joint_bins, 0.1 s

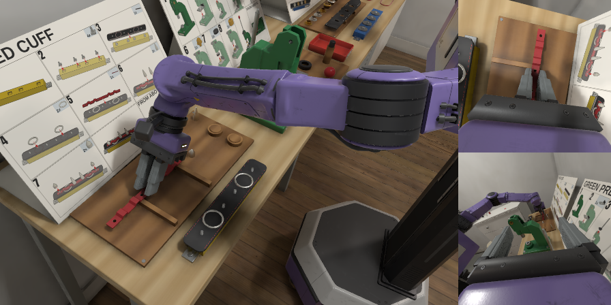R joints 126 39 35 88 61 -73 96, 563 -84 276, 2 100 -7, 98 -3 -22, 94. L joints 105 55 53 77 48 90 82, 577 515 37, 6 49 -87, 99 -12 0, 16. Torso joints 686. Camera 303 857 574, 23 -67 -71, -91 -41 10

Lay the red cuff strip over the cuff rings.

128 128 128 128 128 128 128 255 135 131 126 134 126 134 125 1 128
